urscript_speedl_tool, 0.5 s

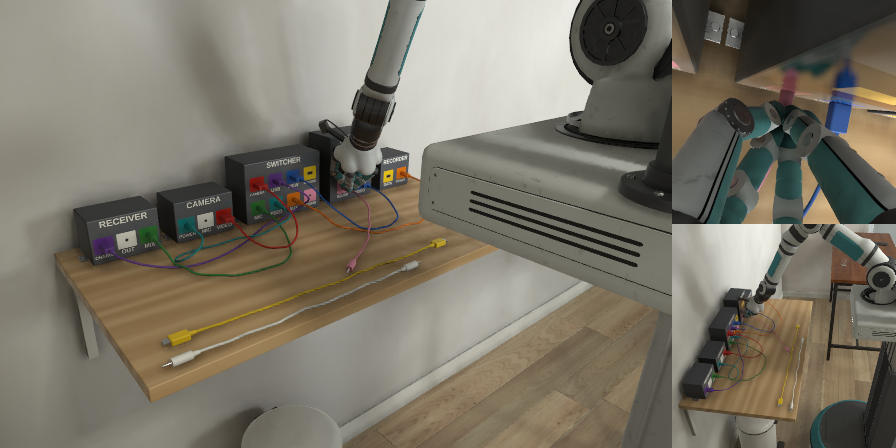R 36 362 1144, -16 81 57, 99 13 8, 8, tips 0 -11 148, 6 0 150, 12 9 153, -1 10 151, -8 1 150. Base. Camera 1336, 0 38 93, 100 -1 0

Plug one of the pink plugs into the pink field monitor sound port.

speedl(in_tool([-0.005, 0.004, -0.004, 0.00, 0.00, 0.00]), a=5)
rq_move(202)
set_thumb([0.000, -0.041, 0.002])
set_index([0.051, -0.017, 0.004])
set_middle([0.034, 0.039, 0.000])
set_ring([-0.031, 0.049, 0.005])
set_little([-0.051, -0.016, 0.000])
set_base([0.000, 0.000, 0.000])
